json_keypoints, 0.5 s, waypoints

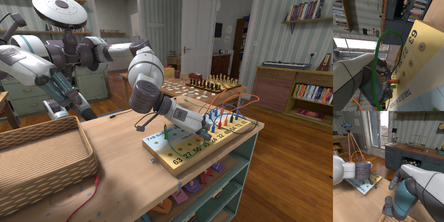R 765 -307 232, 0 47 -88, 100 -1 -1, 11, tips 24 36 133, 26 80 135, 9 54 93. L 1018 1 68, 17 75 -64, -99 14 -10, 0, tips 23 -47 133, 33 -69 136, 9 -54 82. Camera 1193 -467 372, -53 74 -41, 82 58 -2
{"right": {"points": [764.6, -364.1, 337.4, 748.9, -307.0, 231.8, 780.1, -307.3, 231.6], "thumb": [24.0, 35.6, 133.3], "index": [25.9, 80.4, 135.3], "middle": [8.6, 54.1, 92.9]}, "left": {"points": [997.5, -89.5, 144.6, 1007.7, 1.9, 66.9, 1027.4, -0.9, 68.8], "thumb": [23.0, -47.0, 133.1], "index": [33.1, -68.9, 135.7], "middle": [8.8, -54.2, 81.7]}}

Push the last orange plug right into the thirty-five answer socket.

{"right": {"points": [765.7, -364.5, 336.4, 750.0, -307.4, 230.9, 781.1, -307.7, 230.7], "thumb": [24.0, 35.2, 133.2], "index": [25.6, 80.8, 135.3], "middle": [8.6, 54.5, 93.1]}, "left": {"points": [996.2, -90.5, 122.7, 1005.7, 1.1, 45.1, 1025.5, -1.7, 46.8], "thumb": [26.2, -60.2, 126.2], "index": [29.9, -55.4, 127.8], "middle": [8.8, -55.2, 79.1]}}
